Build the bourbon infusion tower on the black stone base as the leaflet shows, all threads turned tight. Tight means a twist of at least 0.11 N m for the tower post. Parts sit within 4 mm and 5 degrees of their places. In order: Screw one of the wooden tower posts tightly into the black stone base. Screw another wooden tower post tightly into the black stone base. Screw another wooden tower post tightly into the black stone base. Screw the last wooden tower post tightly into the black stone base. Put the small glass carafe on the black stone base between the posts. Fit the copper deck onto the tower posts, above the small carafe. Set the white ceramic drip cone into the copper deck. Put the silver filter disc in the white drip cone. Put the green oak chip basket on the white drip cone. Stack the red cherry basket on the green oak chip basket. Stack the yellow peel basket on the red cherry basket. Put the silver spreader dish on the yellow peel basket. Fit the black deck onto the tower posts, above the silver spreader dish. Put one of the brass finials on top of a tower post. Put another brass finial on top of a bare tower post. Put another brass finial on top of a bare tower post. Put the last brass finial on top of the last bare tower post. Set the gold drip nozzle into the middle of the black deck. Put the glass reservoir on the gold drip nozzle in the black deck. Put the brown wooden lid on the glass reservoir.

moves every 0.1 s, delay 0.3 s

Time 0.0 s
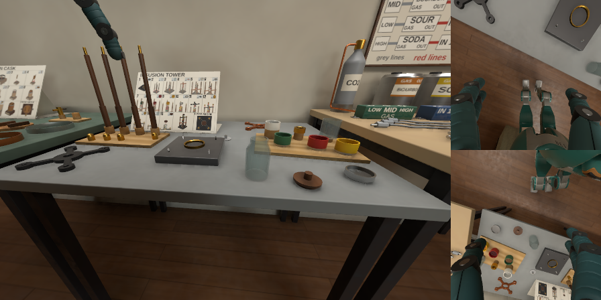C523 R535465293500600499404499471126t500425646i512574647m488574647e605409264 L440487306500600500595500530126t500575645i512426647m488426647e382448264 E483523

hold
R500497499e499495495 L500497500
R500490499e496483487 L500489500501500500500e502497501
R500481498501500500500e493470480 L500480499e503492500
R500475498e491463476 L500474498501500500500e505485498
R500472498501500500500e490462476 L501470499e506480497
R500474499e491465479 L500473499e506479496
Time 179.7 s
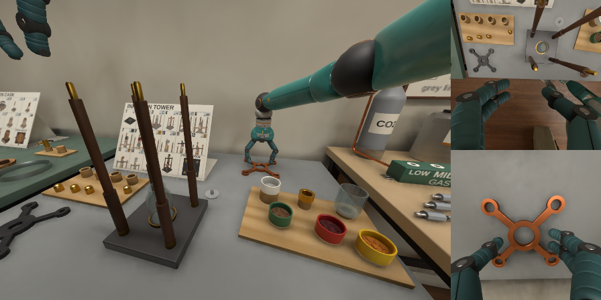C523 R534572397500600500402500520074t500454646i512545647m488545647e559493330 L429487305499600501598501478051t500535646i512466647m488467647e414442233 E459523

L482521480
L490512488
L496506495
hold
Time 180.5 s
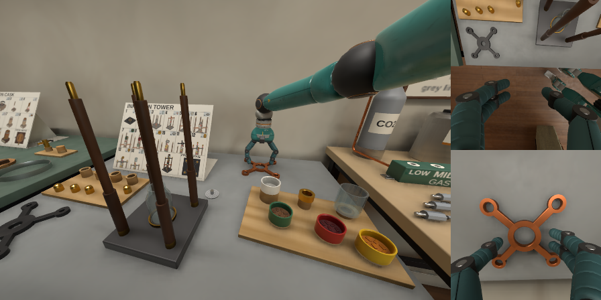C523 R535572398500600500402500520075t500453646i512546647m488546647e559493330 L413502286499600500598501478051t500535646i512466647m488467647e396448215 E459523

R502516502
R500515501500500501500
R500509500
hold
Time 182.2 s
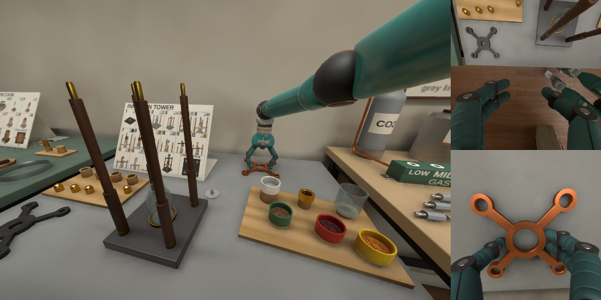C523 R536578399498600500402498520064t500458646i512538647m488540646e550497329 L413502286499600500598501478051t500535646i512466647m488467647e396448215 E459523

Rt500505500i500496500m500497500
Rt500516498i500490498m500491499
Rt500525495i500483496m500484497
Rt500526494i500481496m500481497
R500500500t500526494i500479496m500480496
R500491500
R500479500
R496465497500497500500 L500499500
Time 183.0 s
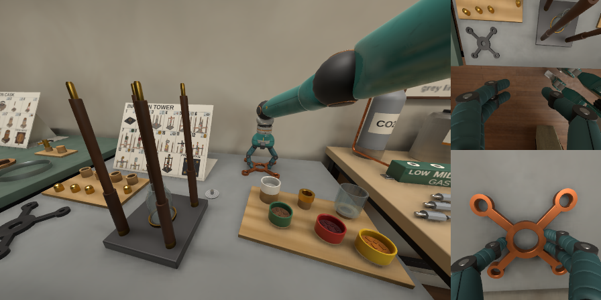C523 R536578399498600500402498520058t500461645i512536646m488536646e550497329 L413502286499600500598501478051t500535646i512466647m488467647e396448215 E459523

R489457490500494500500
R481453484500490500500
R475452480500487500500
R471452477500485500500
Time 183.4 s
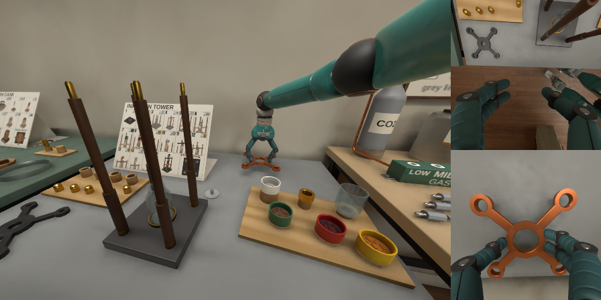C523 R534568398498600500401498517058t500461645i512536646m488536646e559492330 L413501286499600500598501478051t500535646i512466647m488467647e396448215 E459523

R469452475500484500500
R469453474499482500500
R469454474499481500500
R469454474499480500500
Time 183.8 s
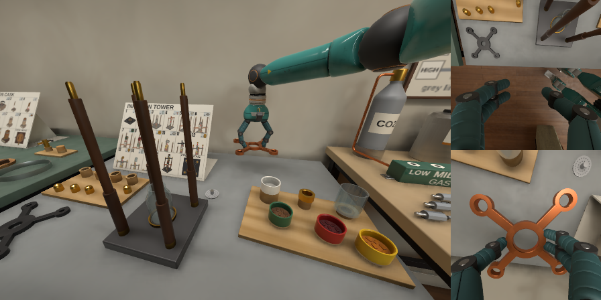C523 R523547388499600500400499497058t500461645i512536646m488536646e570481331 L413502286499600500598501478051t500535646i512466647m488467647e396448215 E459523

R469453474500479501500
R470453474500479501500
R471453473499479500500
R471454473499478500500
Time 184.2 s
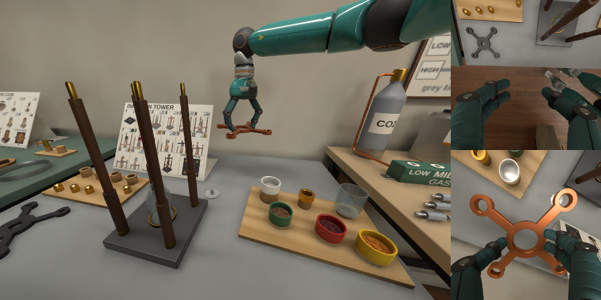C523 R509528377499600499405499469058t500461645i512536646m488536646e569473332 L413502286499600500598501478051t500535646i512466647m488467647e396448215 E459523

R470454473499478500500
R470454472500478499500e476473499
R469456470500479500500e475464497
R467459468500480500500e475463494
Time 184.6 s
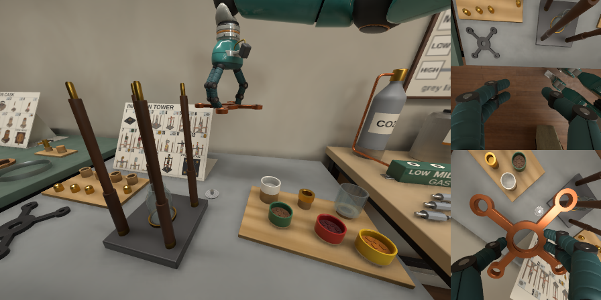C523 R496508365499600499420498440058t500461645i512536646m488536646e563465333 L413502286499600500598501478051t500535646i512466647m488467647e396448215 E459523

R465464467499480500500e471466492
R462471465499481500500e468471491
R459478462500483500500e466475489
R458488460500484500500e463484489
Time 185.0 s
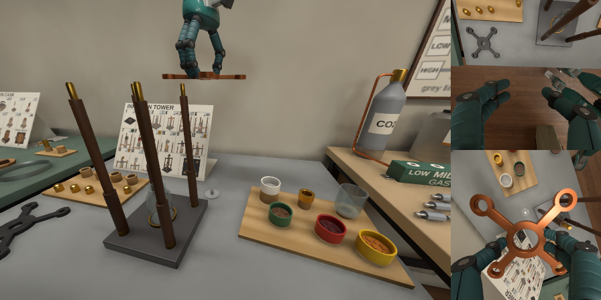C523 R484491354499600499439499420058t500461645i512536646m488536646e552452332 L413502286499600500598501478051t500535646i512466647m488467647e396448215 E459523

R458494459500485500500
R463507464499488500500
R471516472499492500500
R483521484500495501500
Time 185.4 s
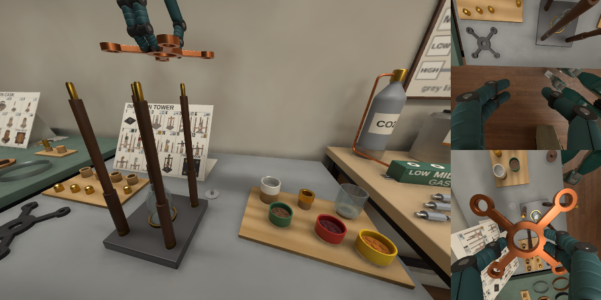C523 R465482335500600498465498406058t500461645i512536646m488536646e538442327 L413502286499600500598501478051t500535646i512466647m488467647e396448215 E459523

R493523494500497501500
R499516499
hold
R500500500
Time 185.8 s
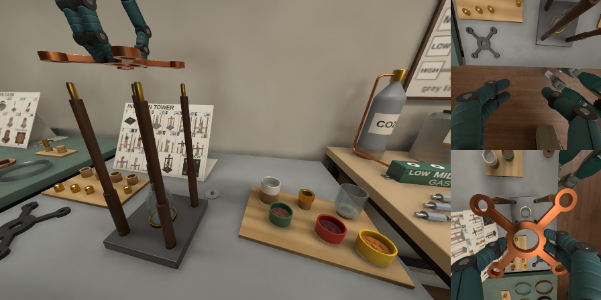C523 R454487325500600498476498403058t500461645i512536646m488536646e527444325 L413502286499600500598501478051t500535646i512466647m488467647e396448215 E459523

hold
hold
R503502500500501500500
R506505500500502499500
R506509500
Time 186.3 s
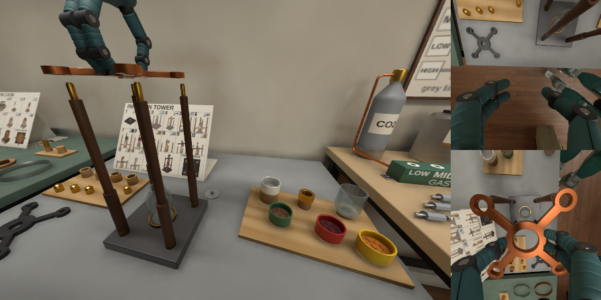C523 R454492325500600498477498403058t500461645i512536646m488536646e527446325 L413502286499600500598501478051t500535646i512466647m488467647e396448215 E459523

R503510500499501500500
R501511500
R500511500
R500507500
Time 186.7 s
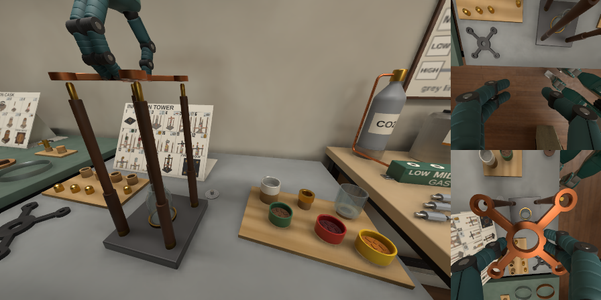C523 R456494325501600498475498403058t500461645i512536646m488536646e528447326 L413502286499600500598501478051t500535646i512466647m488467647e396448215 E459523

hold
hold
R501502500
R501505500501499500500
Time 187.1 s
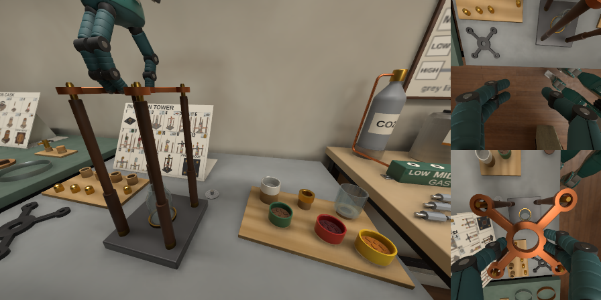C523 R456498325500600497474497403058t500461645i512536646m488536646e529449327 L413502286499600500598501478051t500535646i512466647m488467647e396448215 E459523

R500506500
R500507499
R500509499
R500512500
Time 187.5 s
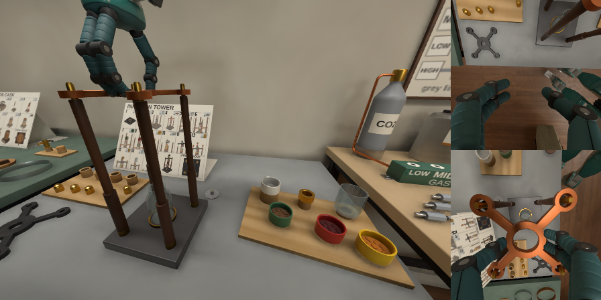C523 R456500325500600498475498403058t500461645i512536646m488536646e529449327 L413502286499600500598501478051t500535646i512466647m488467647e396448215 E459523

R500517500
R500523500
R499527500
R499528500
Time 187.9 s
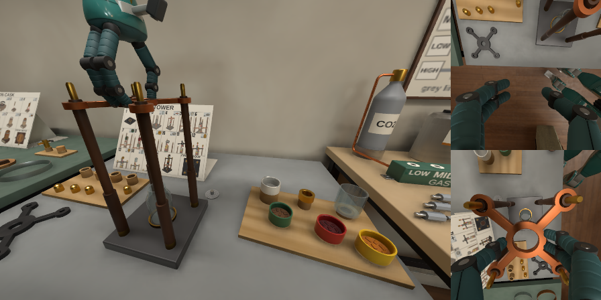C523 R456504325500600498475498403058t500461645i512536646m488536646e529451328 L413502286499600500598501478051t500535646i512466647m488467647e396448215 E459523

R499528500
R499528499
R499528499
R499528499
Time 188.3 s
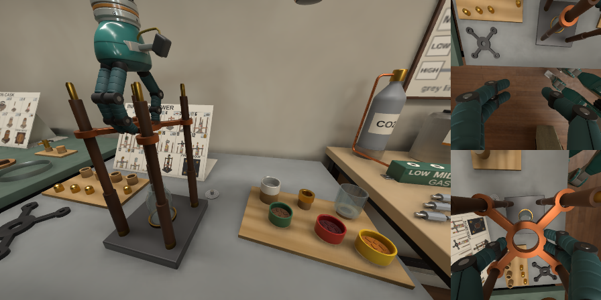C523 R456516325501600498475498403058t500461645i512536646m488536646e529457329 L413502286499600500598501478051t500535646i512466647m488467647e396448215 E459523

R499528500
R499528500
R499528499
R499527499
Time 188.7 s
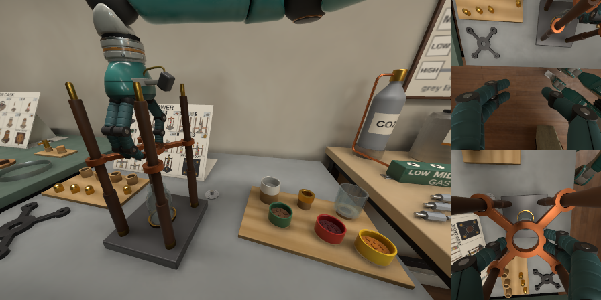C523 R456529325501600498475498403058t500461645i512536646m488536646e529463329 L413502286499600500598501478051t500535646i512466647m488467647e396448215 E459523

R498521499
R498515499
R498510499
R498507499
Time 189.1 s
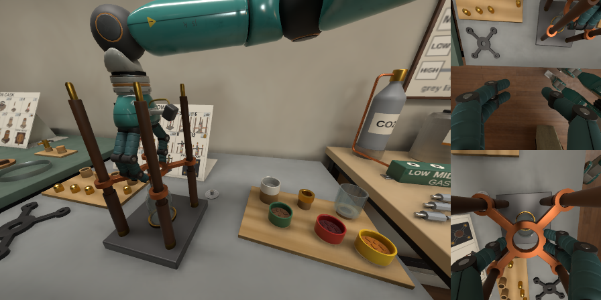C523 R456541325501600498475498403058t500461645i512536646m488536646e528469329 L413502286499600500598501478051t500535646i512466647m488467647e396448215 E459523

hold
hold
hold
Rt500513498i500490498m500490498
